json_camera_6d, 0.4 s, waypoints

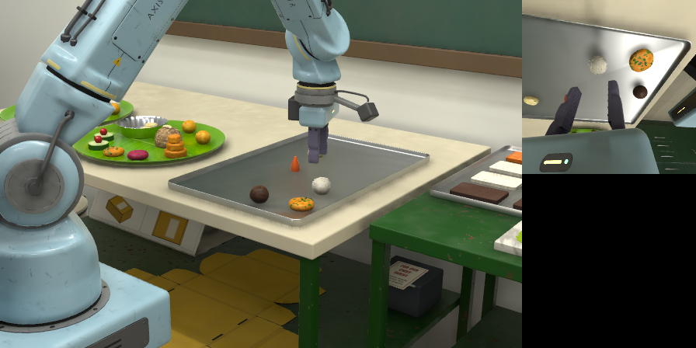R 89 -32 1217, 0 95 32, -33 30 -89, 42. Camera 435, 0 -95 -32
{"arm": {"position": [0.089, -0.032, 1.217], "rotation": [0.944, 0.107, -0.311, -0.329, 0.305, -0.894], "gripper": 0.042}}

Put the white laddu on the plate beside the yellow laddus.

{"arm": {"position": [0.096, -0.017, 1.217], "rotation": [0.941, 0.105, -0.320, -0.337, 0.300, -0.892], "gripper": 0.042}}
